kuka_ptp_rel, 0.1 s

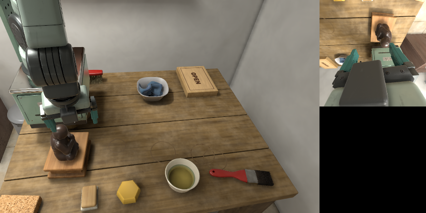R joints 53 16 -20 135 11 45 -1, 95 -280 244, -4 25 -97, -99 -17 0, 94. Camera 211 -693 692, 19 69 -70, 98 -19 9

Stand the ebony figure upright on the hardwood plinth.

END
